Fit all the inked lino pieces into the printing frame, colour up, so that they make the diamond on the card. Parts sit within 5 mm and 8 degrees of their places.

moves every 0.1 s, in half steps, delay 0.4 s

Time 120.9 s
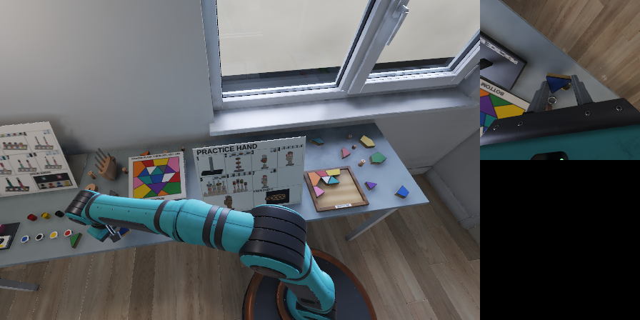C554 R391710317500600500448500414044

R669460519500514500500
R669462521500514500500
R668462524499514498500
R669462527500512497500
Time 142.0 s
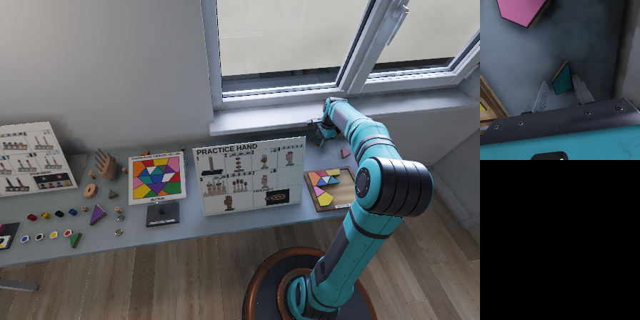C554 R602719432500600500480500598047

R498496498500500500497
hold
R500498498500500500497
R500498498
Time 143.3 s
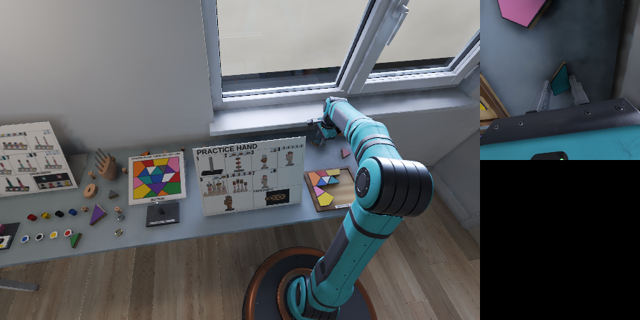C554 R602718432500600500480500598036

hold
R498496498
hold
hold
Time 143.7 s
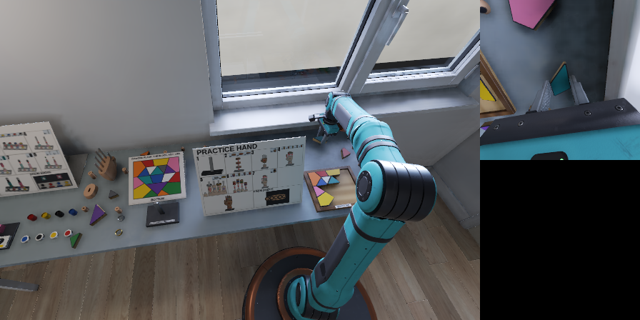C554 R602712432500600500480500598036

hold
R498496498
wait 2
R497488473
R494480446
R492470407502502500500
R489468382
R487474361
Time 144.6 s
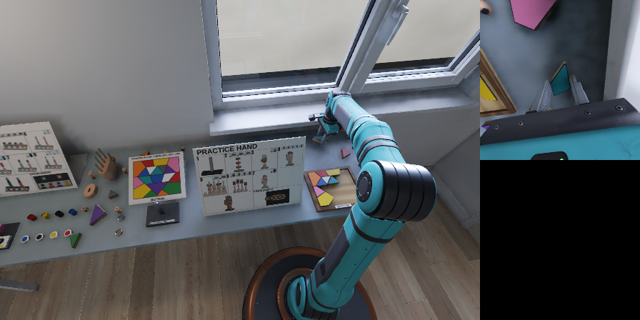C554 R602711432500600500480500598036

R484484348500502500500
R485492342498504500500
R485498341
R486504343498504500500
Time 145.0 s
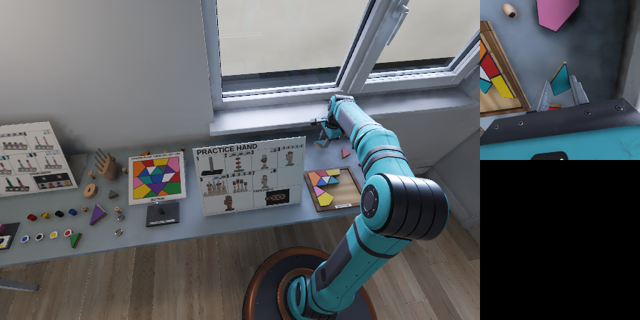C554 R601708420500600500481500598036

R487510352
R489518372500504500500
R491522397
R492524426
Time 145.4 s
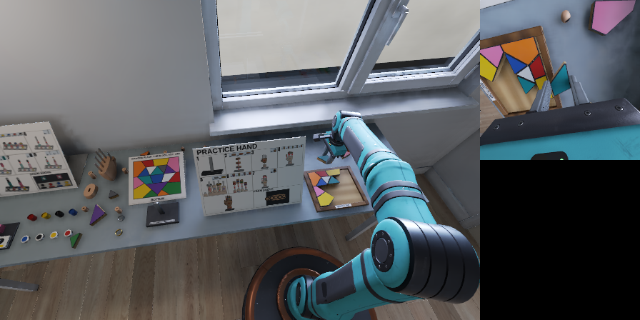C554 R599706394500600501483499599036

R494518448498502500500
R498510471
R500504486
hold
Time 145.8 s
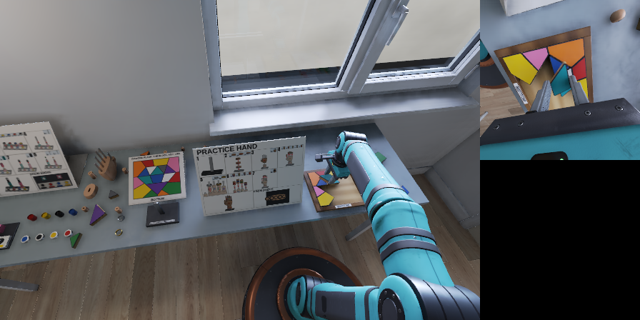C554 R596710370500600501485499599036

hold
hold
hold
hold
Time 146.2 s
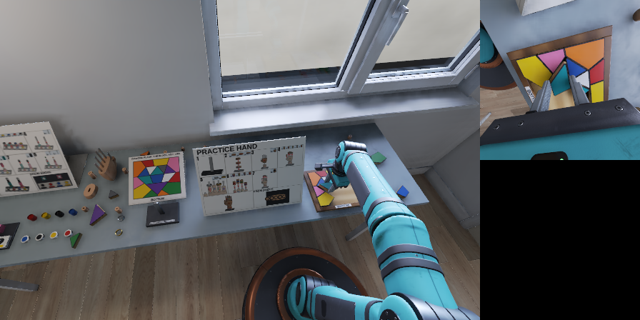C554 R596712365500600500486500599036

R500498500
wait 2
R502502498
R502508498
R502512498
R500514498
R500516498
R498516498
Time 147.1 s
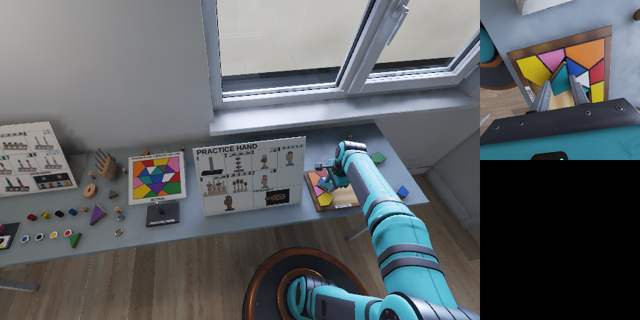C554 R596712366500600500486500599036

R498514500
R496508499
R496504499
hold
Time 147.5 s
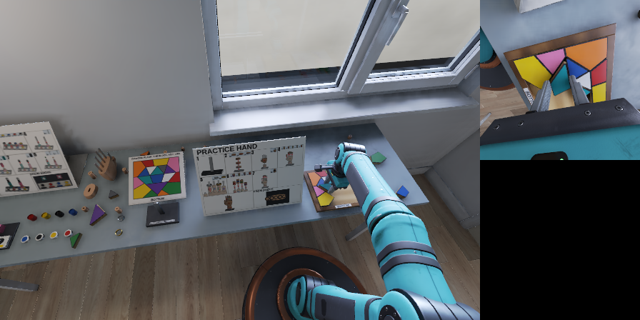C554 R596714366500600500486500599036

hold
hold
R500498498500500500509
hold
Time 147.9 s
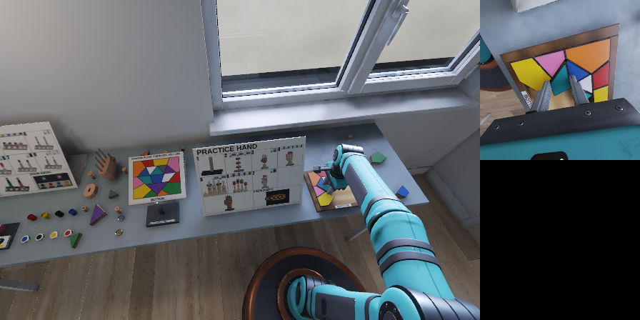C554 R596717366500600500486500599036

hold
hold
R500492498
R500484498
R500480498
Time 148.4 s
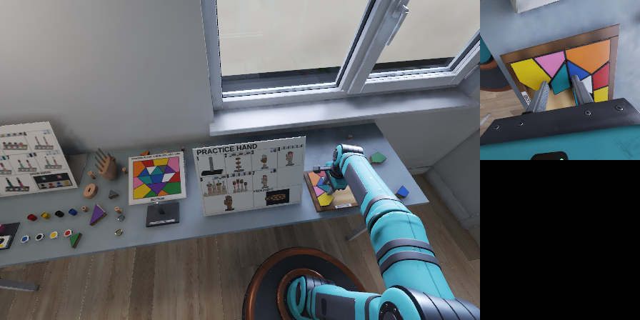C554 R596717366500600500486500599045

R500484498
hold
hold
hold
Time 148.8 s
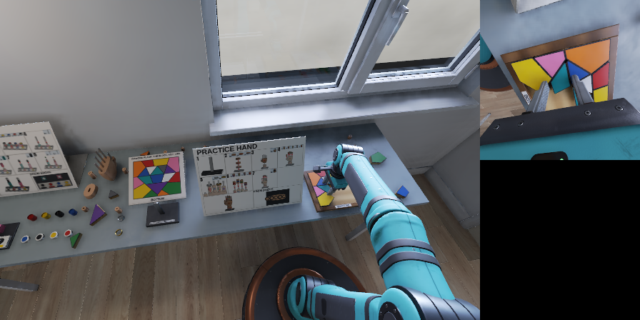C554 R596715366500600500486500599045

R484482488500490500500
R465462475502478500504
R441438463502462500500
R425422457502450500500
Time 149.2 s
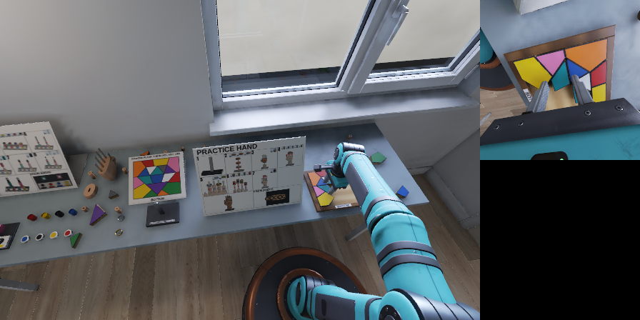C554 R596714366500600500486500599045

R412412455500438500500
R403410455500430500500
R397416455499424502500
R391428456499420502500
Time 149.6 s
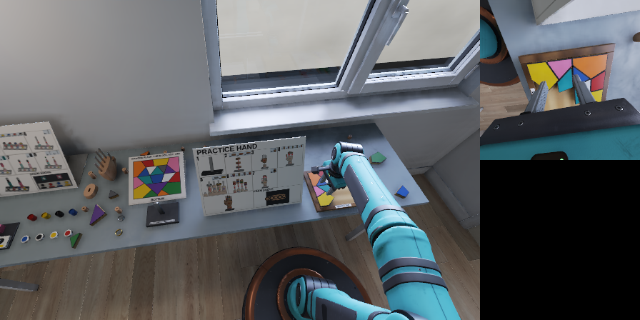C554 R590708362500600500472500596049

R387446457499416502500
R385460459499412501500
R383476460498410501500
R383488461498408501500
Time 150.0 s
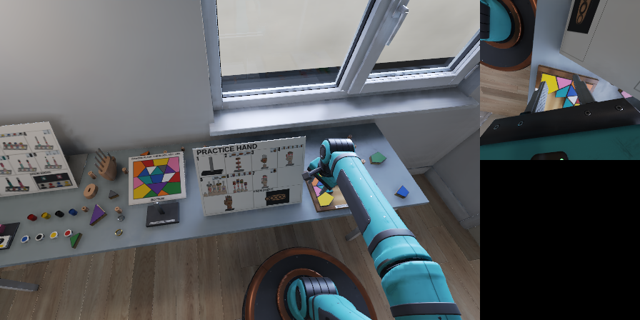C554 R573694354501600501436500577049

R381498463499408503500
R380502466499408503500
R379502468498410502500
R377502472498410502500
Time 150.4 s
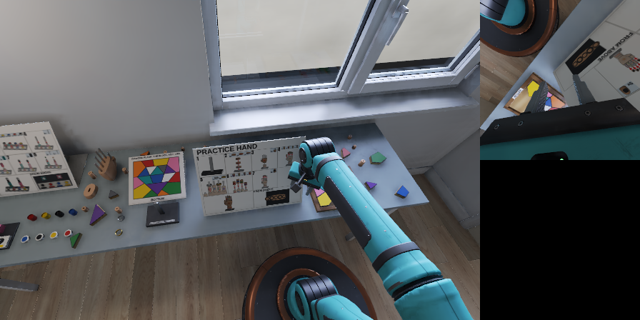C554 R554687348501600500407501536049

R376502474498410502500
R374502475500412502500
R372504477499412502500
R371504478498414504500
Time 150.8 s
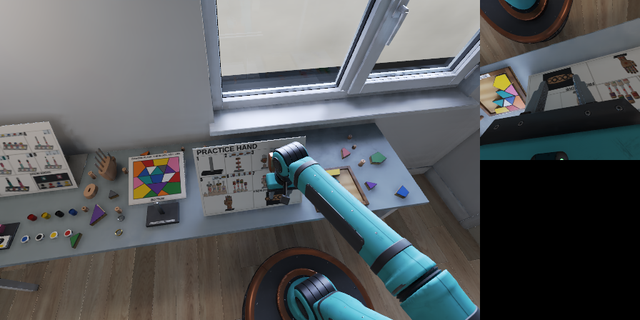C554 R531687342501600500403501477049

R368504482498414503500
R366502485497416503500
R363502487498416501500
R360502490499418503500
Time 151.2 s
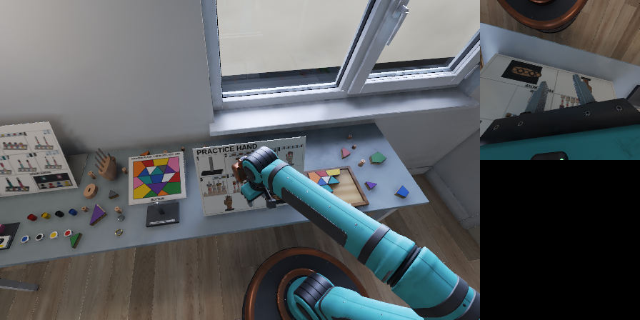C554 R513688338501600501423502437049

R360504495499420503500
R360504497499420503500
R357504500500422500500
R356502504500424502500
